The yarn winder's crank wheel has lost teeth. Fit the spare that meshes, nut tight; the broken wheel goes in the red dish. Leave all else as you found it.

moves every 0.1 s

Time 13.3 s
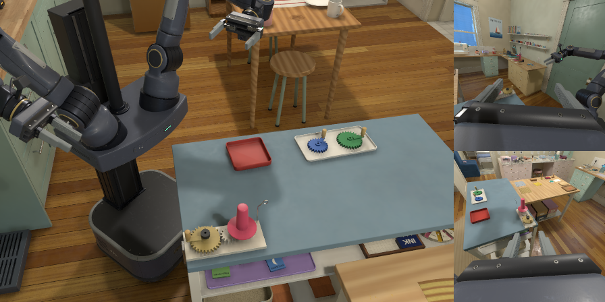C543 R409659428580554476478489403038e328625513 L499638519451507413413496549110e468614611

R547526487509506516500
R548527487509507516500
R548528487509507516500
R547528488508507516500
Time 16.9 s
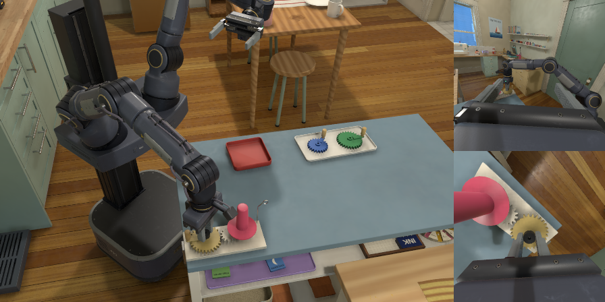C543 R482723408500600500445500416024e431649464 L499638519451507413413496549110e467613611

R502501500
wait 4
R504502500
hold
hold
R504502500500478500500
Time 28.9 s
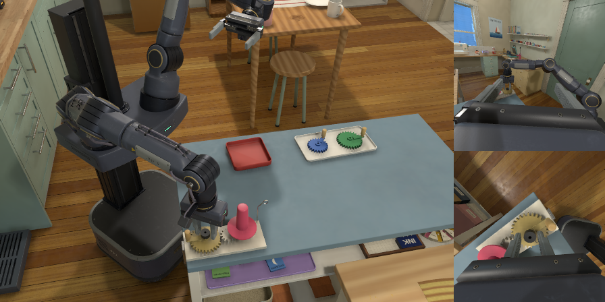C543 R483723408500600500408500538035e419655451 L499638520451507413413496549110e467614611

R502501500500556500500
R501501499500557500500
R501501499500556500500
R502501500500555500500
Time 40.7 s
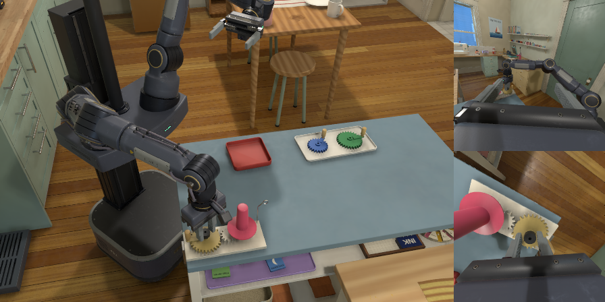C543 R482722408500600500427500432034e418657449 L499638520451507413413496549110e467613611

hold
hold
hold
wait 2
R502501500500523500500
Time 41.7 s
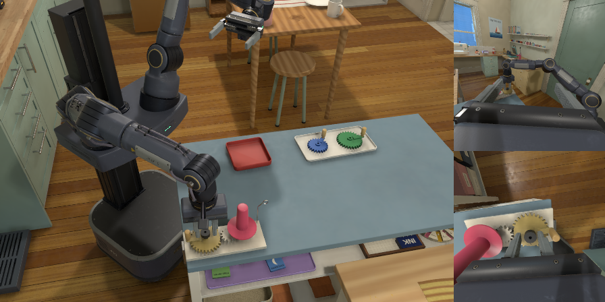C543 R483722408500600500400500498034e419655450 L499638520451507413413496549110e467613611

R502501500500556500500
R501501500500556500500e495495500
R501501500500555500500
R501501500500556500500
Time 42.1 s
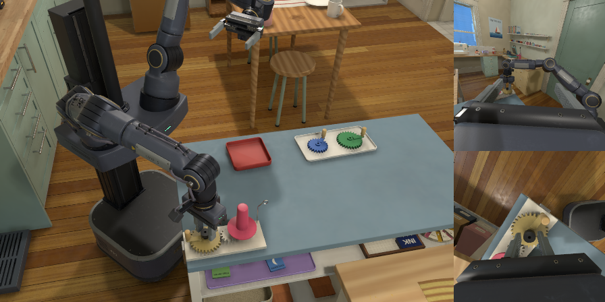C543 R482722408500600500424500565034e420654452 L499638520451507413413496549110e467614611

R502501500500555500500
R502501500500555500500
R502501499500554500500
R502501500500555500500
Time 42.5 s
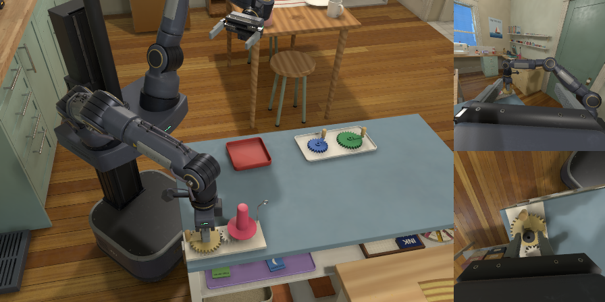C543 R482722408500600500505500600034e422652454 L499638520451507413413496549110e467614611

R502501500500557499500
R501501500501556499500
R501501500501556500500
R502501500500555500500
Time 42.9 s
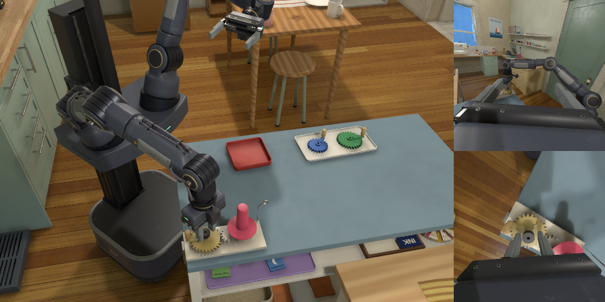C543 R482722408500600500577500564034e423651456 L499638520451507413413496549110e467614611

R502501499500555500500
R502501500501554500500
R502502500501556500500
R502501500500555500500
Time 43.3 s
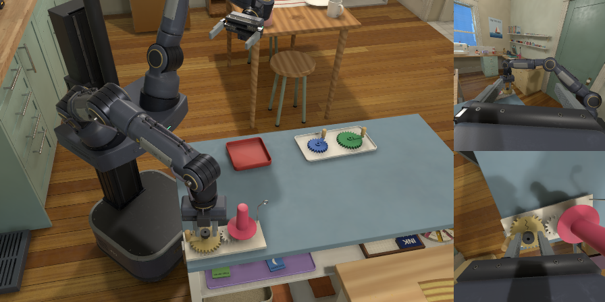C543 R483722408500600500600500498034e426650458 L499638520451507413413496549110e467614611

R501501500500556500500
R501501500500556500500
R502501499500552500500
R502501499500532500500e496497499
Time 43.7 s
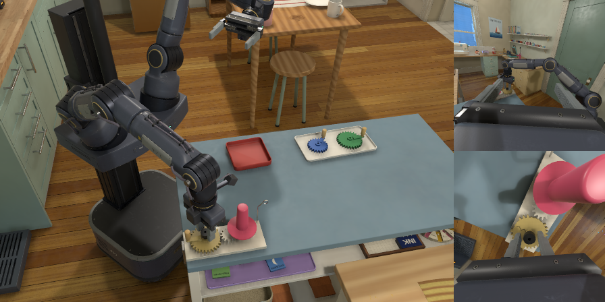C543 R483722408500600500560500420034e428650461 L499638520451507413413496549110e467614611

R502501499500512500500
R501501500
R502501501500500500466
R502501500
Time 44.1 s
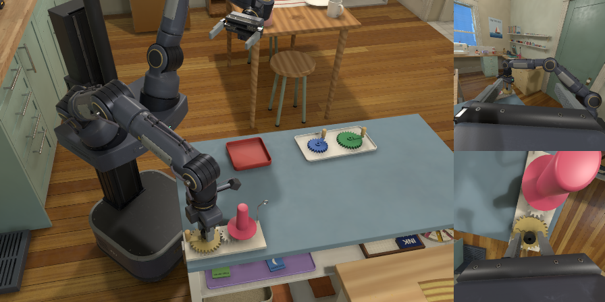C543 R482722408500600500551500414034e428649461 L499638520451507413413496549110e467614611

hold
hold
hold
hold
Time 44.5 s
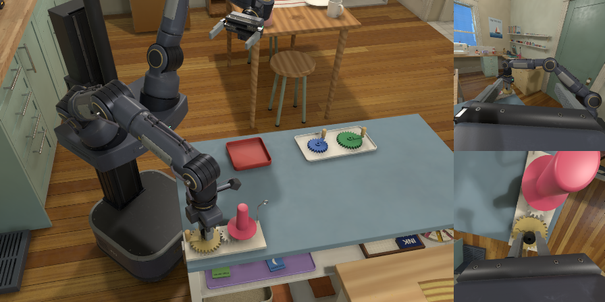C543 R483722408500600500551500414025e428650461 L499638520451507413413496549110e467614611

hold
hold
R502501500500477500500
R502501500500454500500
R502501500500444500500
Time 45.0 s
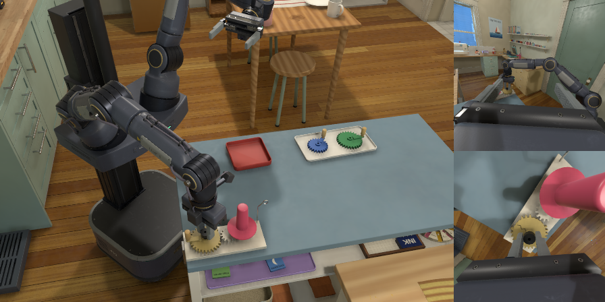C543 R482722409500600500582500442025e427650460 L499638520451507413413496549110e467614611

R502501499499445500500
R502501499499444500500
R503501499499445500500
R503501499499445500500
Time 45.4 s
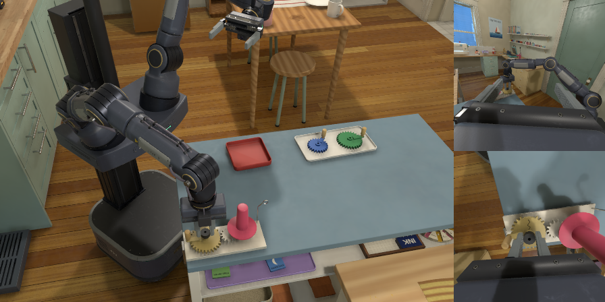C543 R482722409500600500598500520025e424650458 L499638520451507413413496549110e467614611

R504501499499445500500
R504501499499444500500
R504501499499444500500
R505501499499444500500
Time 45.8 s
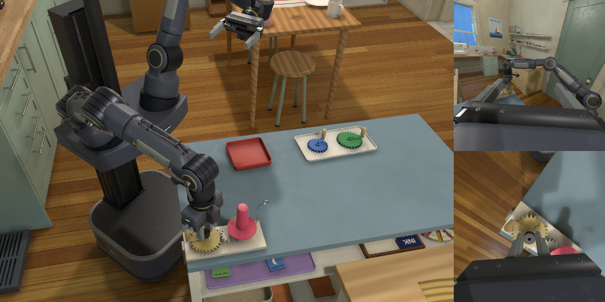C543 R482722408500600501552500585025e423651455 L499638520451507413413496549110e467614611

R505501500499443500500
R505501500499444500500
R505501500499444500500
R506501501499445500500
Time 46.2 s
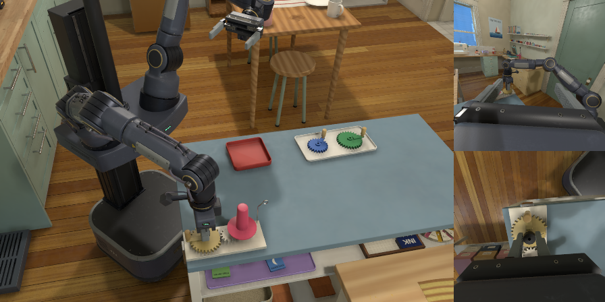C543 R482722408499600500473499596025e421653453 L499638519451507413413496549110e467614611

R506501501499444499500
R506501502500444499500
R505501502500444499500
R505500502500443499500
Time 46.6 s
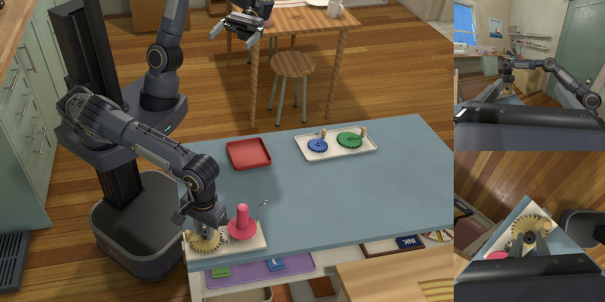C543 R482722408499600500411499545025e420654452 L499638519451507413413496549110e467614611

R505500503500444500500e489502492
R505500503500444500500
R504499503501445500500
R504499503501445500500
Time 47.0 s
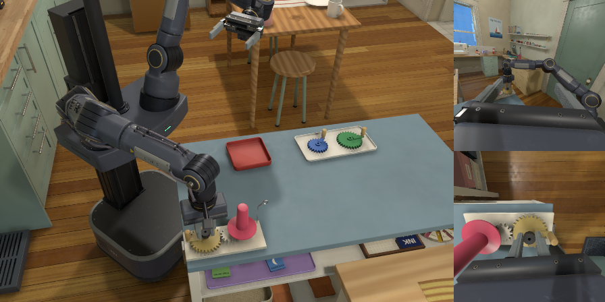C543 R482722408500600499403500476025e418656449 L499638519451507413413496549110e467613611

R503499503501448500500
R503500503501467500500
R503500502501487500500
R502501502
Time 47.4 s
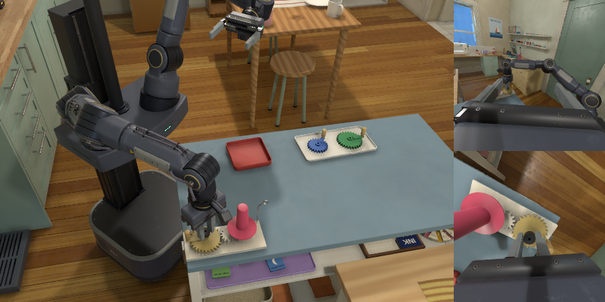C543 R482721408500600500427500432025e418657449 L499638520451507413413496549110e467613611

R502501502
hold
R502499502 L502503498500500500460
R502492502 L499509487502498499460
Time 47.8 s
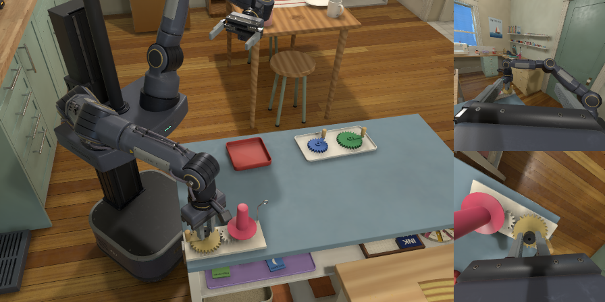C543 R482721408500600500427500432025e418657449 L499639519451507413413496549110e467613611

R500483501 L496516474505496499460
R491475494500504500500 L493522463507495498500
R480474486500507500500 L493527456508494498460
R470480479500509500500 L492529453508494498460
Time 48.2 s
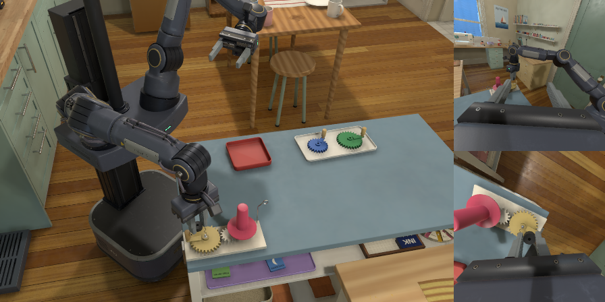C543 R476710405501600500422500437025e415653449 L495648502458518411409494542068e470614608

R464488475500510501500 L491530453508494498460
R461494473500511501500 L491529454508493497500
R460498473500512500500 L491529455508493497500
R463501475500511500500 L491529455508493498500
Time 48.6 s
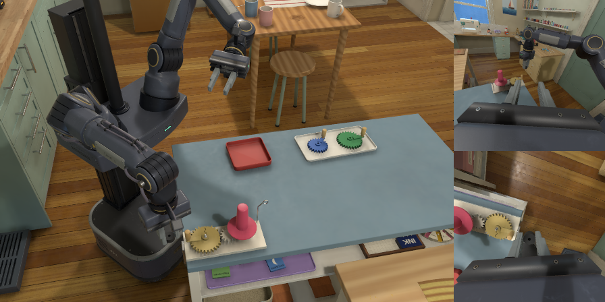C543 R459708393500600500413500451025e404649447 L490660482467530411406494533035e474614599

R468503478500509501500 L491530454508493498500
R478503484500507501500 L492529455508493498500
R486502490500505500500 L491529455508494498500
R493502495 L490530455508494498500
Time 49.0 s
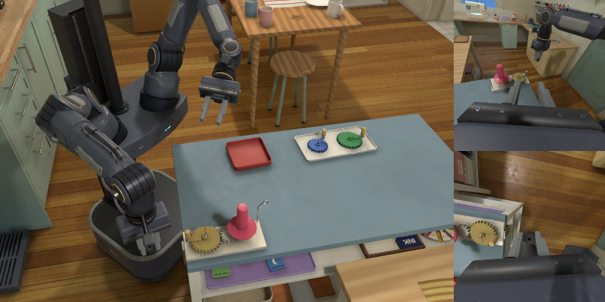C543 R449708387500600500409500459025e398649445 L485673463476541412403493524035e478617584

L491530456508494497500
L491530456507493497500
L490530456507493498500
L490530456507494498500
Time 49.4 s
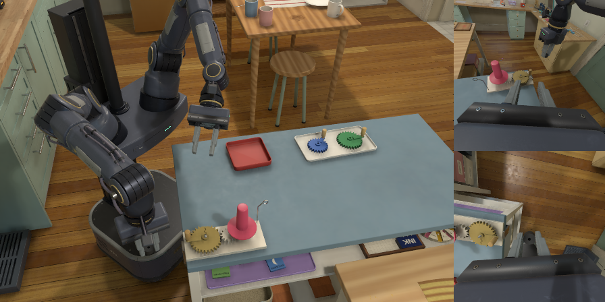C543 R449709387500600500409500459025e398649445 L481683446484550415401495516035e476620565

L490531456507494498500
L490532456507494498500
L490532456507494498500
L491532457507494498500
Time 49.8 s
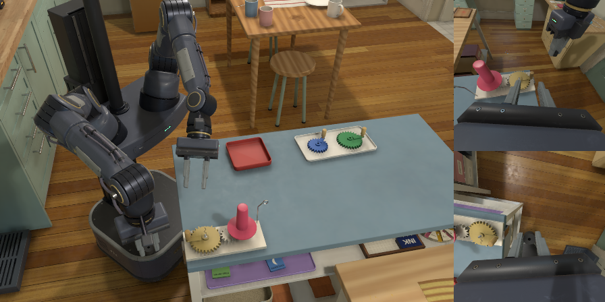C543 R449709387500600500409500459025e398648445 L476696427492560420400496507035e463629543

L491532459507495498500
L491533460506495498500
L492532465505495498500
L494530473
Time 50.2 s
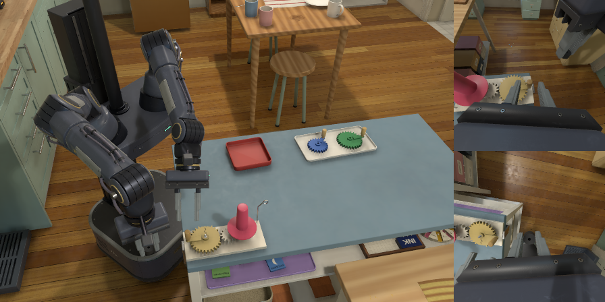C543 R449709387500600500409500459025e398648445 L471710410500567426400499500035e449645524

L498526482501499499500
R502500500 L502521489
L501517493
L502510497
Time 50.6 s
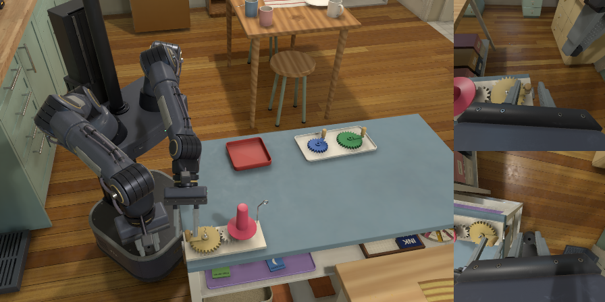C543 R449708387500600500409500459025e398648445 L470719404501568427400500499035e448655519

hold
L502501501
L501501501500500500464
hold
hold
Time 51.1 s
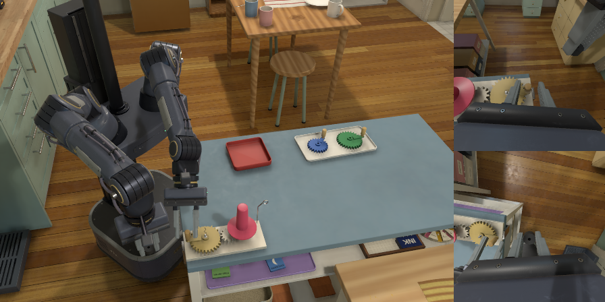C543 R449708387500600500409500459025e398648445 L470719404501568427400500499035e448655518

hold
hold
L502501501
hold
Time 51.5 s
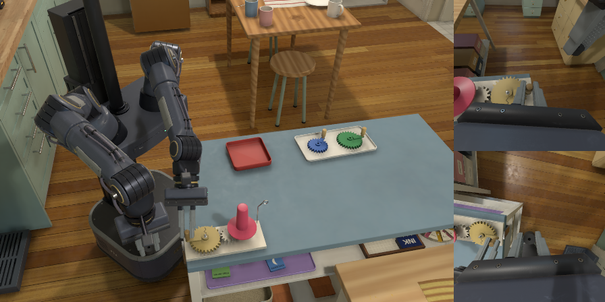C543 R449708387500600500409500459025e398649445 L471719404501568427400500499013e449655518

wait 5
R501501500
hold
hold
hold
L500491501
L500480501
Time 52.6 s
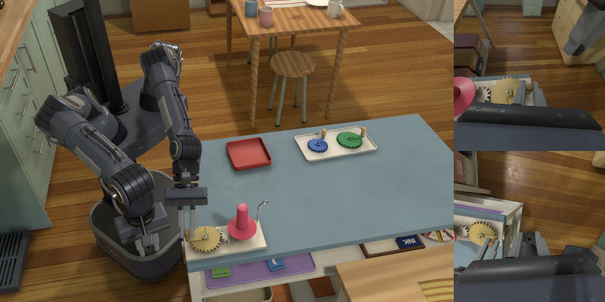C543 R449709387500600500409500459025e398648445 L471718404501568427400501499013e448655519

L498476506500499501500
L497479513
L501483528500497500500
L508486542500494500500
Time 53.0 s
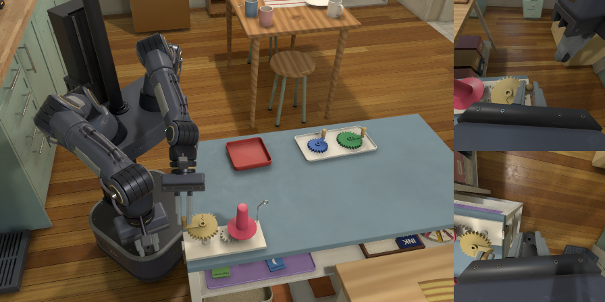C543 R449708387500600500409500459025e398648445 L470709410502568427400500497013e446645524

L514492550500492500500
L519496550501491500500
L523499550501491500500
R501501500 L525501549501491500500
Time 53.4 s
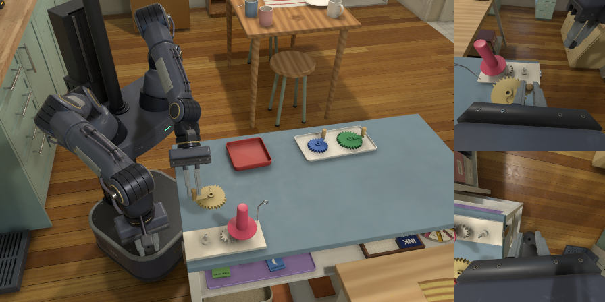C543 R449708387500600500409500459025e398649445 L476705431512568427401500484013e446629538

L527503549501490500500
L528504549500489500500
L529505549500489500500
L530506548501490500500
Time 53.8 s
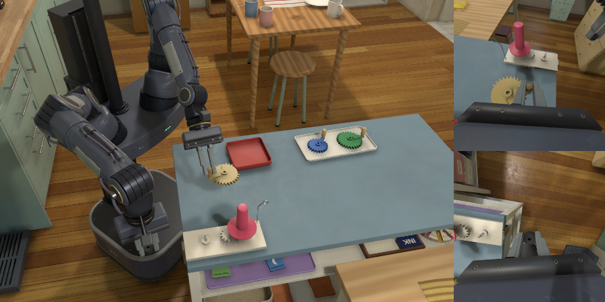C543 R449708387500600500409500459025e398649445 L487706451522568430405500470013e451620551

L531507548501489500500
L532509548500488500500
L532511548500488500500
L532512546501489500500
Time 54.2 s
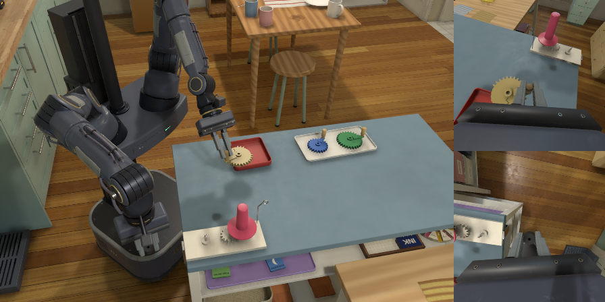C543 R449708387500600500409500459025e398649445 L498708469532568434410500456013e458616562

L528513540501490500500
L524514534500491500500
L518514524500494500500
L512512514500496500500
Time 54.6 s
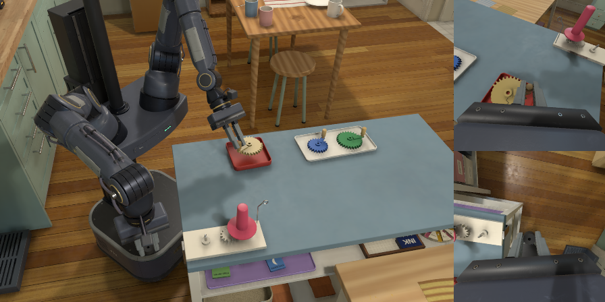C543 R449708387500600500409500459025e398649445 L509713486542568439417501444013e466615569

L506508506
hold
hold
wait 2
L502503501
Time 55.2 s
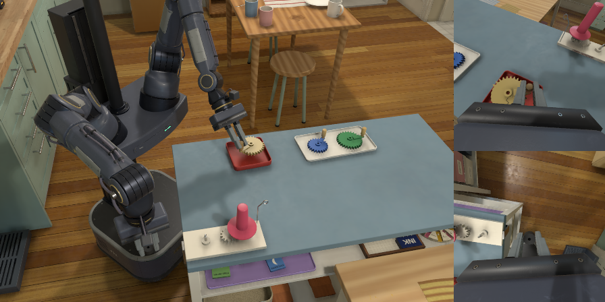C543 R449708387500600500409500459025e398649445 L510714487543568440418501442013e468616569

L503504501
L503504501
hold
hold
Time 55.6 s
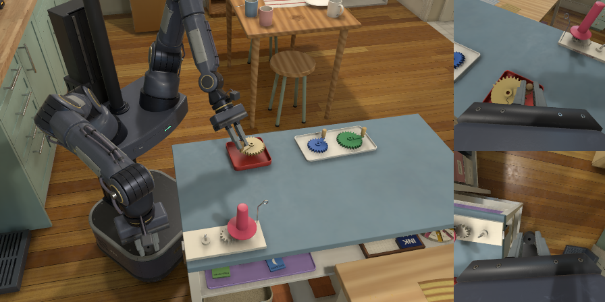C543 R449708387500600500409500459025e398649445 L511715487543568440418501442013e468616569

L501509501
L500516501
L500519501
L500517501500500501500
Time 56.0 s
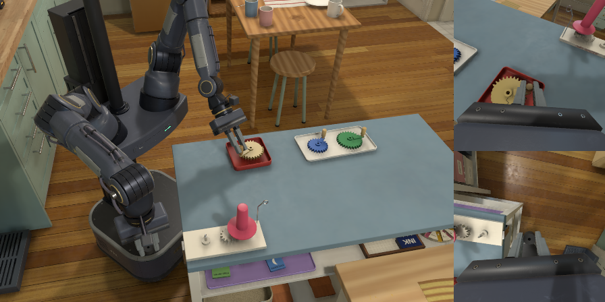C543 R449708387500600500409500459025e398649445 L510720487543568440418501442013e473618568

L500515501
L500512500500500500520
hold
L501504501
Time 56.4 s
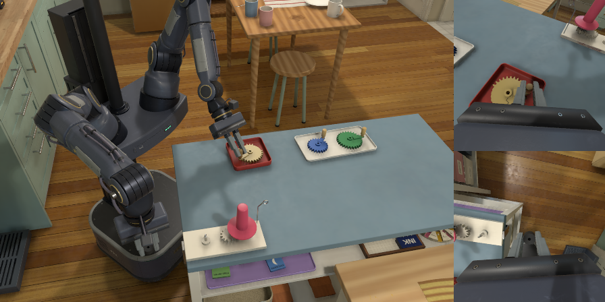C543 R449708387500600500409500459025e398648445 L510723487543568440418501442013e476620566

hold
hold
L502502500
hold
hold
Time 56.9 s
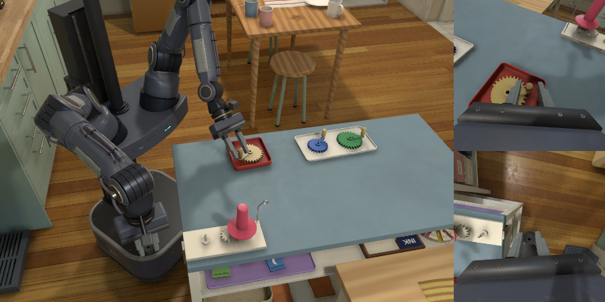C543 R449708387500600500409500459025e398649445 L510724487543568440418501442033e476620566

L500490503e482491503
L500479506e473485510
L510477508e477487512
L526481509499499500500
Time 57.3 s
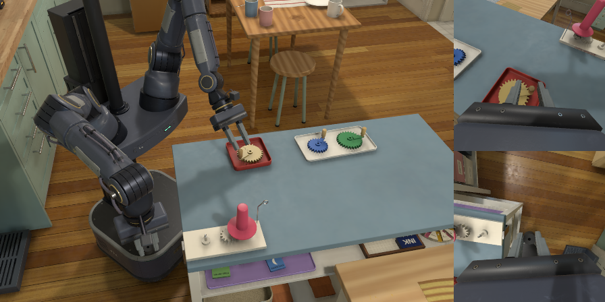C543 R449708387500600500409500459025e398649445 L512715490543568440418501442033e470616571

L541486510499498500500
L549490513499498500500
L552493514499498499500
L552495515499497499500
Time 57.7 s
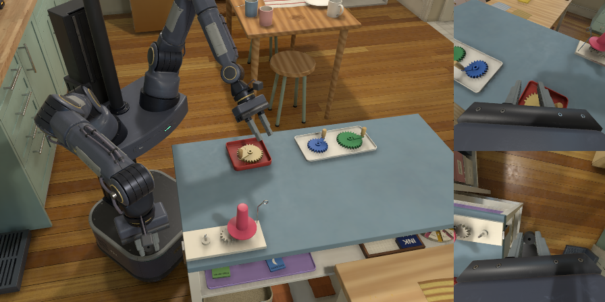C543 R449708387500600500409500459025e398649445 L532710495545567441420500440033e476617577

L553496515499497499500
L552497515499498499500
L553498516499498499500
L553499516499497499500
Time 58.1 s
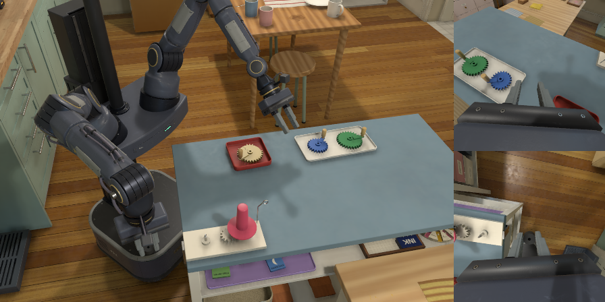C543 R449708387500600500409500459025e398649445 L555708501548565442423501437033e486621581

L553500517499497499500
L551501516498498500500
L551501517498497499500
L552502517499497499500
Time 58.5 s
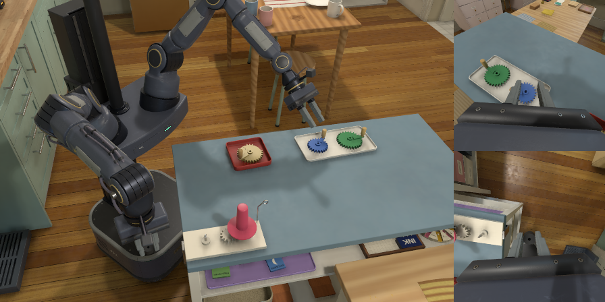C543 R449708387500600500409500459025e398649445 L574708507551564442425500434033e495628583

L551503517499498499500
L552504518499497499500
L552505519499497499500e520521501
L551506518499497499500
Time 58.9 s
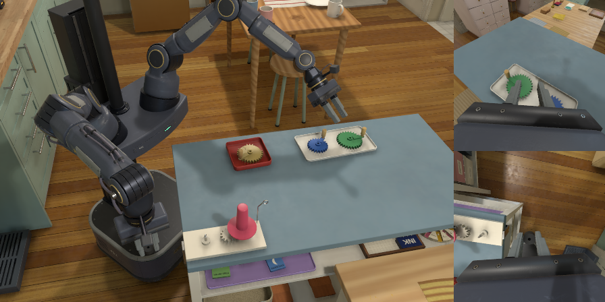C543 R449708387500600500409500459025e397649445 L595708514554563443427500431033e505638582

L547508518
L539509514499498499500
L528509510
L517508506
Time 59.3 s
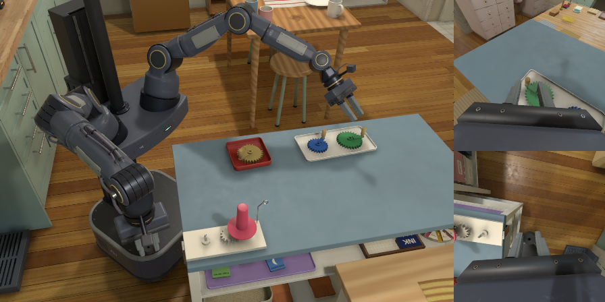C543 R449708387500600500409500459025e397649445 L612712521556562444429500429033e513649581

L509505503
hold
hold
L506510495499499500500
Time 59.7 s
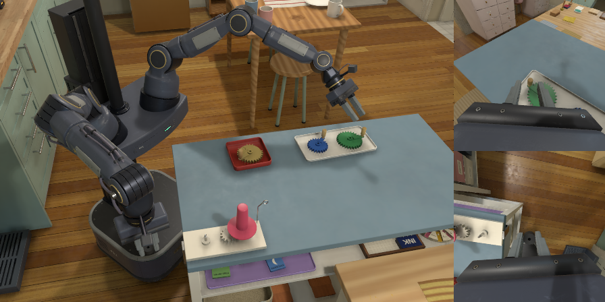C543 R449708387500600500409500459025e397649445 L613712521556561444430500429033e514651581

L511517489499498500500
L514521487
L515519487500499500500
L512516490
